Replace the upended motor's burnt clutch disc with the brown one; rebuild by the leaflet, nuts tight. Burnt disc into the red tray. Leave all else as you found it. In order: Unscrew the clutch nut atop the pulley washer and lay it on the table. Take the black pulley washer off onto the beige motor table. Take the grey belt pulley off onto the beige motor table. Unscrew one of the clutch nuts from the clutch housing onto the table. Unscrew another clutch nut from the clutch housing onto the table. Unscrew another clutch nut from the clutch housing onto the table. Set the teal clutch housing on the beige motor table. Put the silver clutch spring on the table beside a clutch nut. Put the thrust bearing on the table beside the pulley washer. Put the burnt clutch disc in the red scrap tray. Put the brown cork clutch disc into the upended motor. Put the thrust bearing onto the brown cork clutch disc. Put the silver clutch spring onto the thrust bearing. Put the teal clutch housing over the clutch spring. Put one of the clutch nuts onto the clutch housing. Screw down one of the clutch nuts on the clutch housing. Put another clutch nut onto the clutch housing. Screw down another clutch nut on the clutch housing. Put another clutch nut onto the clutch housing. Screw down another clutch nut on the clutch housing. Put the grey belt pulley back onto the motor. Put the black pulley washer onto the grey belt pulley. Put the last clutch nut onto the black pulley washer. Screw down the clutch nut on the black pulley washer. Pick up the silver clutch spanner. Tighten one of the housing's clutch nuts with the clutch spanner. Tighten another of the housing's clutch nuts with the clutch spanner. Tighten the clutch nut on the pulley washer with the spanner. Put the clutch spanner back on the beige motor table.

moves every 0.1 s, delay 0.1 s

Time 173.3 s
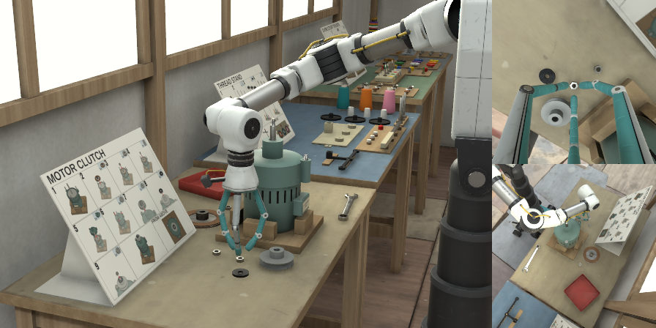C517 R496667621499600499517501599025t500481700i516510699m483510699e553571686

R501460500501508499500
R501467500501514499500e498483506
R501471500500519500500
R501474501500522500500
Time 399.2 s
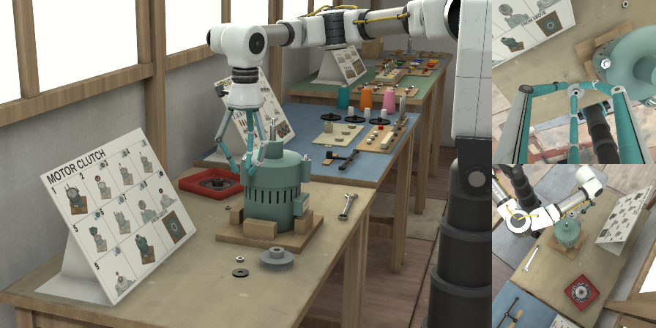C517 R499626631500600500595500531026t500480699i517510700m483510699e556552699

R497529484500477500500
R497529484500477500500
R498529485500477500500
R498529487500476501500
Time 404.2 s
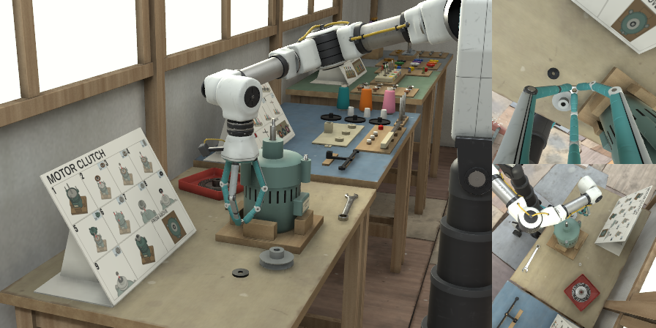C517 R496650621500600500530500596012t500489699i511507699m489507699e551562689

R503484501501487499500
R505483503501482499500
R507479504500479500500
R508476506500477500500
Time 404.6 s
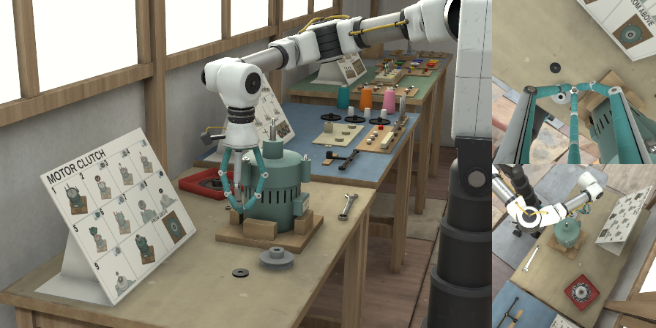C517 R497644622500600500516500599012t500489699i511507699m489507699e551558691

R509474507500477500500
R510473508500477499500
R511474509500477499500
R512474509500476500500
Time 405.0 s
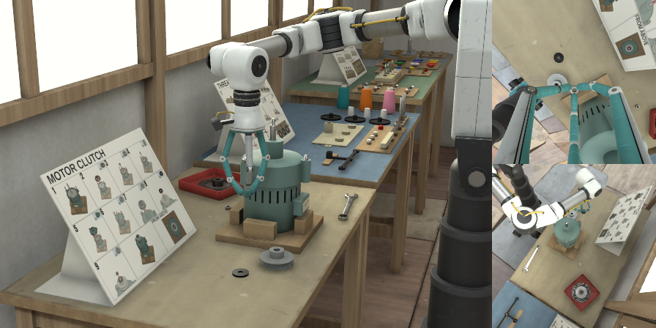C517 R500635625500600500484500599012t500489699i511507699m489507699e553553695

R512475510500476500500
R513475510500476500500
R514476512500477499500
R515477512500477500500
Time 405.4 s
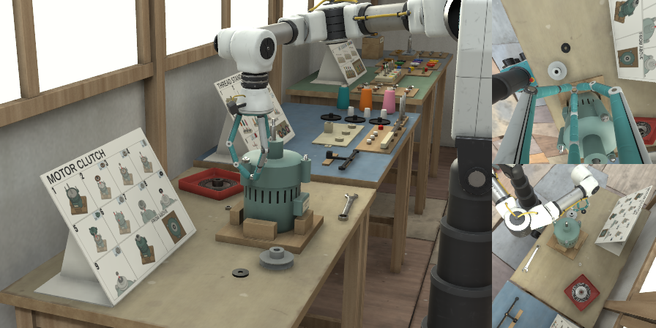C517 R505626629500600500456500590012t500489699i511507699m489507699e556548700

R516478513500477500500
R517480514501477500500
R517482515501477499500
R518485515500477499500
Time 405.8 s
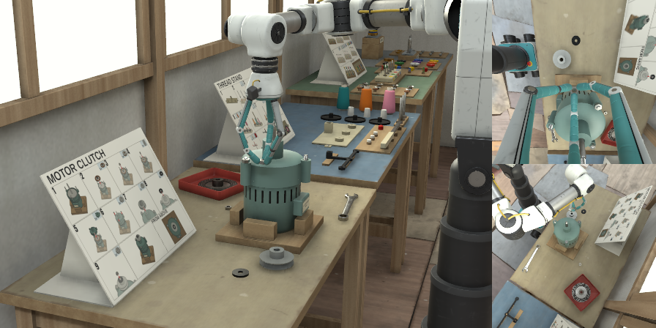C517 R509619633500600500435500576012t500489699i511507699m489507699e561544705

R519488516500476499500e521491518
R521490517500476500500e522491517
R521491518501477500500
R522493518500477500500
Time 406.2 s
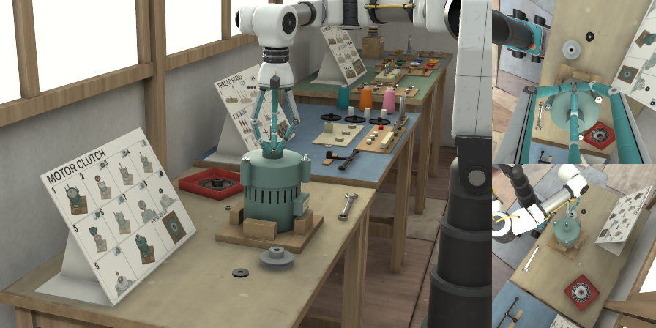C517 R517614640500600500414500551012t500489699i511507699m489507699e568540711

R522495519500477499500
R522496519500477499500
R522497519501477499500
R522498519501476500500
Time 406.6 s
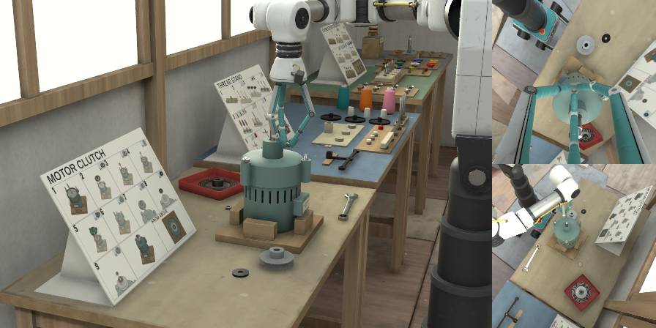C517 R525613647500600500403500525012t500489699i511507699m489507699e577539717

R522499519500476500500
R522499519500477500500
R520498517500479499500
R517497513500482499500
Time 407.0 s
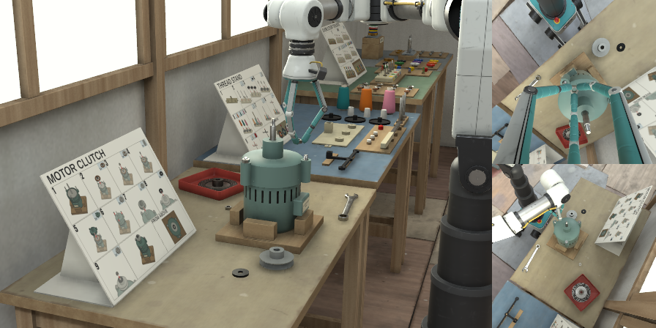C517 R532612655500600500400500496012t500489699i511507699m489507699e587538722

R511500509500486499500i486493495m513491495
R507507504
R503515501501496500500
R501520499
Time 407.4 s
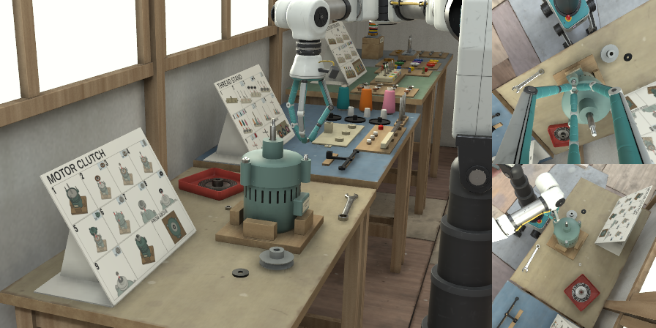C517 R536614658501600500402500480012t500488699i510507699m488506699e594538725

R501517499
R501510499
Ri488492495
R500500498500500501500
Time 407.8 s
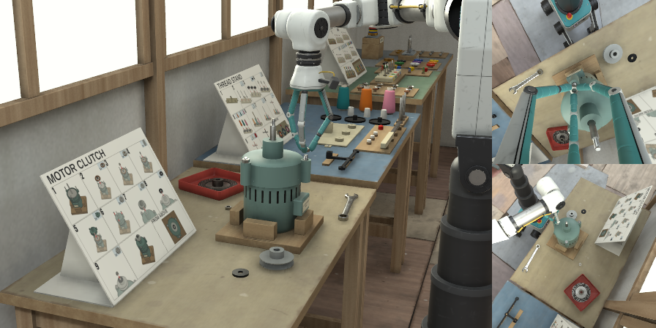C517 R536619658501600500402501479012t500488699i510507699m488506699e594541724

hold
hold
R501499499500497500500
R501500499500492500500m514493494
